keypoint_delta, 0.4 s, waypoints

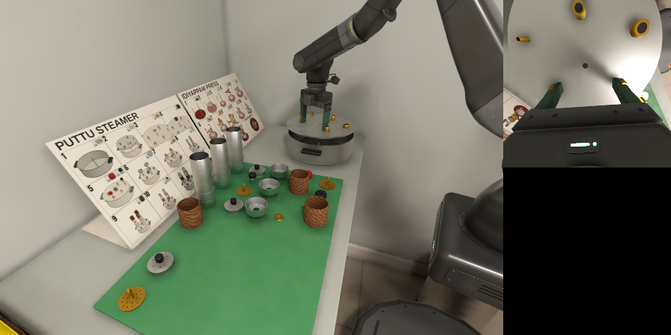R 219 336 887, 1 100 1, 57 0 -82, 96. Base. Camera 468, -2 50 86, 100 4 0

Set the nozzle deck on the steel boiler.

R503502502496499515510499490 B500500500
